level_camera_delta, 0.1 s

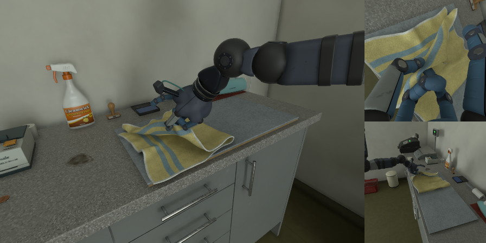R -39 240 475, -53 75 40, 61 1 80, 0, tips 0 -11 148, 86 0 147, 0 4 142, 21 0 94. Base. Camera 1267, -2 43 90, 100 5 0

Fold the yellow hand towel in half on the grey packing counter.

R502500496500500500500t500505498i500500500m501490494r500500501 B500500500
